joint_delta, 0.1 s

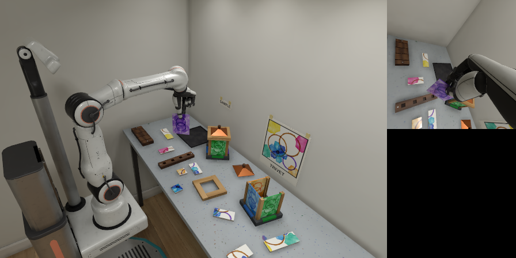R joints -6 -8 100 7 68 -64, 549 152 320, 3 0 -100, 73 69 2, 0, tips 21 56 176, 34 76 178, 10 75 178, -14 61 80, -31 59 73. Torso joints 406. Base. Camera -94 -799 903, 53 68 -51, 80 -60 2

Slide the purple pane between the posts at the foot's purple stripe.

R559500498492500502501t502515495i498492497m499492496r500500500l501500500
